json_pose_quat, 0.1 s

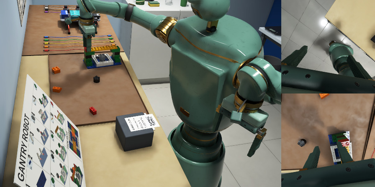R 388 -512 954, 0 0 -100, -16 -99 0, 48. L 360 355 1038, 0 0 -100, 9 -100 0, 110. Base. Camera 943 635 1563, -52 -64 -57, -81 58 9
{"right": {"position": [0.388, -0.512, 0.954], "rotation": [0.001, 0.997, -0.080, 0.000], "gripper": 0.048}, "left": {"position": [0.360, 0.355, 1.038], "rotation": [0.002, -0.999, -0.047, -0.001], "gripper": 0.110}, "base": [0.000, 0.000, 0.000]}

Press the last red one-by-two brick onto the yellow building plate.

{"right": {"position": [0.412, -0.457, 0.945], "rotation": [-0.001, 0.998, -0.062, 0.000]}, "left": {"position": [0.360, 0.356, 1.038]}}
